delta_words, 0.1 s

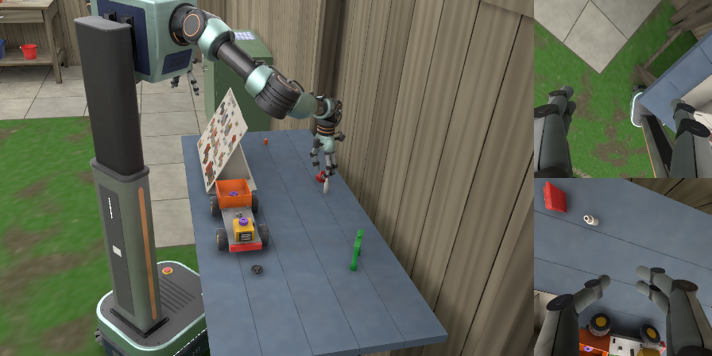R 224 827 1464, 0 100 0, 54 0 -84, 34, tips 0 -26 145, 12 25 147, -12 25 147. L -350 788 2132, 0 100 0, 79 0 -62, 126, tips 0 75 145, 12 -74 147, -12 -74 147. Base. Camera 1778, 2 51 86, 100 -4 0

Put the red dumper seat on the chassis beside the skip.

R right 4 down 5 away 19 ccw 8 open 14t500491500i500510500m500509500 L right 0 B500500500
